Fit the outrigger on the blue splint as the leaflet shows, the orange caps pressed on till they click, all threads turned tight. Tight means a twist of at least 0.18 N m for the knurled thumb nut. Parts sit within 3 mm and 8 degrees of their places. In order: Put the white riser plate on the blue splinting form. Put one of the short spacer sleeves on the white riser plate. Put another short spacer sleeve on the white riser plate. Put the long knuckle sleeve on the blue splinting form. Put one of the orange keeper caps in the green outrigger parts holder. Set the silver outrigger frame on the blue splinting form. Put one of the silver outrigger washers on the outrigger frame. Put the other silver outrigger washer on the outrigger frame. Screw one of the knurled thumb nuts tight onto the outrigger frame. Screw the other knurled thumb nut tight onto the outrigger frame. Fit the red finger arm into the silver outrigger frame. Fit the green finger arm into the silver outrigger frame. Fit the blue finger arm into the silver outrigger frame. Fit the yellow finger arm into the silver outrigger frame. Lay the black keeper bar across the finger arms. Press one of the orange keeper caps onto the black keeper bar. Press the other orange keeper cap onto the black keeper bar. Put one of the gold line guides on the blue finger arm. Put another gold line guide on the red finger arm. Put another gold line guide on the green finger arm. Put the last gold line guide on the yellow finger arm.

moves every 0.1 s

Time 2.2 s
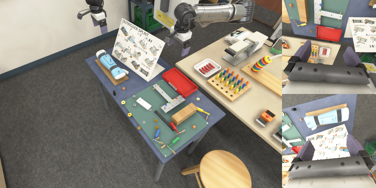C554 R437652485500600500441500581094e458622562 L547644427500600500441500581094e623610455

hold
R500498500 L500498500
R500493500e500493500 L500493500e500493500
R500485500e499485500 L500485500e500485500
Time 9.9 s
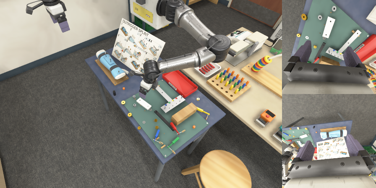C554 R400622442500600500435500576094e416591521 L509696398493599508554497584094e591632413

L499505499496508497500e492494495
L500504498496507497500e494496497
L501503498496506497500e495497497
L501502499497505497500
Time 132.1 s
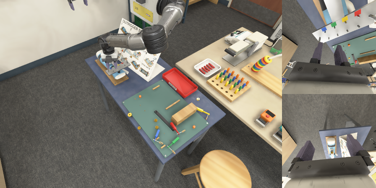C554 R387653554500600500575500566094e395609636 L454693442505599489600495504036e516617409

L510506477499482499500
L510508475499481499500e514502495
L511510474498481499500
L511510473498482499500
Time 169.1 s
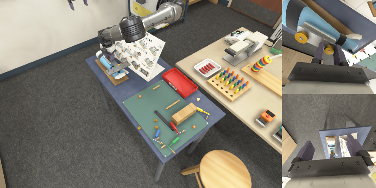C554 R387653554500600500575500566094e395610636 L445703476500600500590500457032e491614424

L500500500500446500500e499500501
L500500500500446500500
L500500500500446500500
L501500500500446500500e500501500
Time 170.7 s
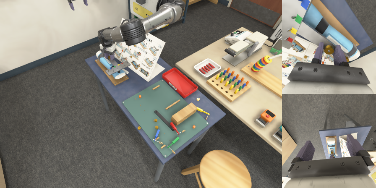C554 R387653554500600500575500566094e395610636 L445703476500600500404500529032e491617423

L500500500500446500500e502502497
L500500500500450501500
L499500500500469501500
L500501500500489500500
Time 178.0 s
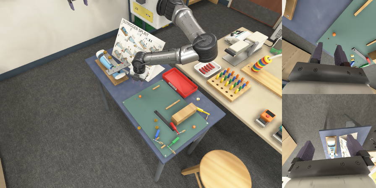C554 R387653554500600500575500566094e395610636 L497703417492600501593508464036e574626406

L534510461500484502500
L534510460500485502500
L534509460500485501500
L533509460499485501500
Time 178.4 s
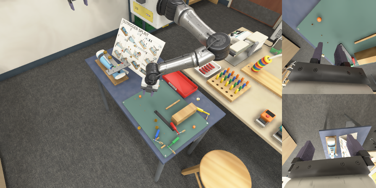C554 R387653554500600500575500566094e395609636 L513707400489599499599511486036e590629412

L533509461499484502500
L534509461499484502500
L534509460499485501500
L534510460500485501500
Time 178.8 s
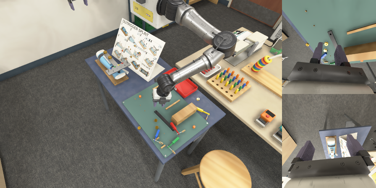C554 R387653554500600500575500566094e395609636 L528712383487599496599513510036e599631417

L533510460499485502500
L534509460499484502500
L534509461499484501500
L533509462499485501500
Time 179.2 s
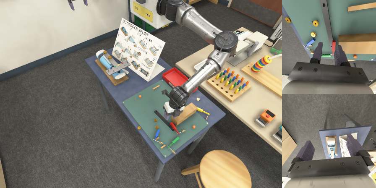C554 R387653554500600500575500566094e395609636 L543716366486599492593516533036e602631419

L529508465499487501500
L522506473499490500500
L515504482499493500500
L508502491499496500500
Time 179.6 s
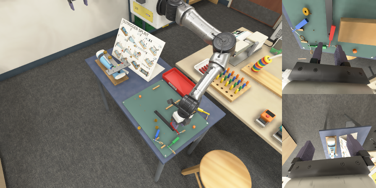C554 R387653554500600500575500566094e395609636 L552718355487599489588517545036e600632418

hold
hold
hold
L499508501500500500488
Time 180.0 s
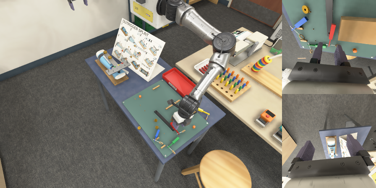C554 R387653554500600500575500566094e395609636 L552718355487598489587517546036e600632418

L499516501
L498521501500500499500
L498522501
L498519500
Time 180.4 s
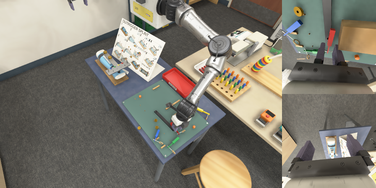C554 R387653554500600500575500566094e395609636 L551728355488599489587516546024e596634415

L499515499
L499511499
L499508500
L499504500
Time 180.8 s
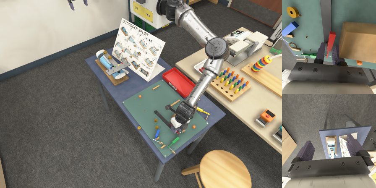C554 R387653554500600500575500566094e395609636 L551732355488599489587516546024e592635414

hold
hold
L500500500500500500476
hold
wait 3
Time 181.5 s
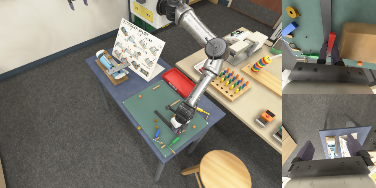C554 R387653554500600500575500566094e395609636 L551732355488599489587516546012e592636414

hold
hold
hold
R506501492501503499460 L500490500
R513503483502506498460 L499479501
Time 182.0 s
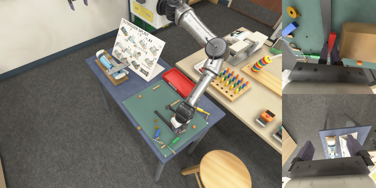C554 R388653553501600500577499564094e394609634 L551730355488599489588516546011e593635414

R520505472503508496460 L497467502500501500500
R526506465503510495500 L494460506500502501500
R529507461504512494460e486477453 L486465514498506505500
R531508459504513493460e487480449 L477474522497510509500
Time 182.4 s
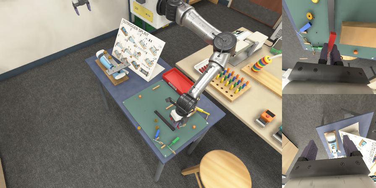C554 R399656539508600505585491552071e388600617 L548715358484598488589519541011e602632419

R531507459503513493460e490483448 L470481529497511511500
R532507458502512493464e492487449 L466485533497511511500
R531507458502512493500e495490449 L465487536498510510500
R531507458502512493500 L464487537499509509500
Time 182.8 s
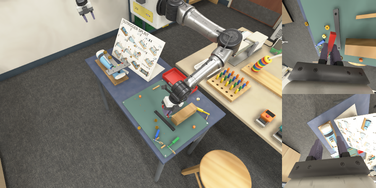C554 R413659521519598508592479534038e385594594 L533708372468594487590535525011e607631423

R531507458501513493500 L464488537499509508500
R532507457501513493500 L464489538499510509500
R531506458501512493500 L464489538499510510500
R531506457500512493500e505502456 L464488537500510510500
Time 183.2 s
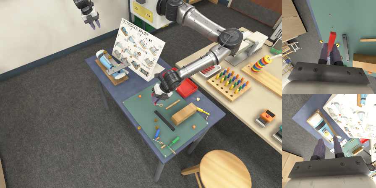C554 R428662502530595506594469516026e386594573 L517703388454588490587547512011e608631424

R531507457500513492500e507503457 L464488537500511510500
R531507456500513492500 L464488538500511511500
R530507456499513493500 L464488539501511511500
R530506457499513493500 L465487539501511510500
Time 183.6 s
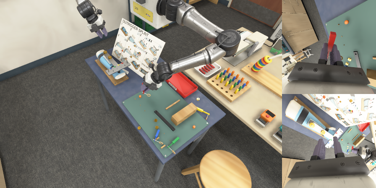C554 R442665484541591500591459498026e390597554 L501697405440580499580560498011e604631421

R530506457499513493500 L465487538501511510500
R530507456498512493500 L464488538502511511500e479500486
R530507456497512493500 L464488538503511511500e475498484
R530507457497512493500 L465487538503511510500
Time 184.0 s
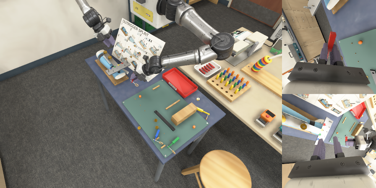C554 R456668465550586490584449482026e396602538 L485692421429569512568572487011e595631415

R528511462498511494500 L467488537503510509500
R525514469498509495500e516508475 L470489534503509508500
R518515480498506497500e513507481 L477491526502507507500
R512513490 L485494518502505505500
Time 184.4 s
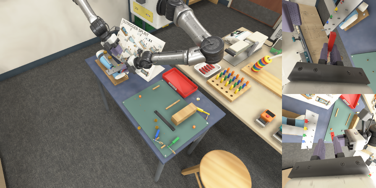C554 R467674452554582482577443472026e403606526 L472687435423559524556580481011e583632409

R506508496 L492497510
hold
hold
hold
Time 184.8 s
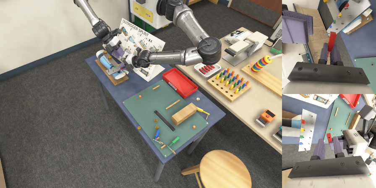C554 R469676451554582481577443472026e404608524 L470686438423557527554582481011e581632408

R504508498499500500500
R510517496499500499500
R513520496
R512518496
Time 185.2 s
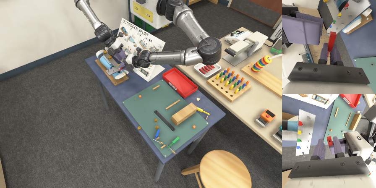C554 R472682450555581480576442473026e406611521 L470686438423558527554582481011e581632408

R509514496
R506509497499500500500 L500500500
R503505499
hold
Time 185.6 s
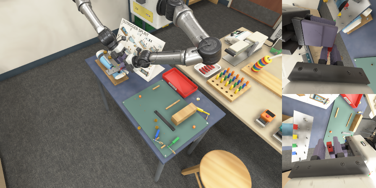C554 R475686449555581480576441473026e408614519 L470686438423558527554582481011e581632408

hold
hold
R500499500500500500474
hold
hold
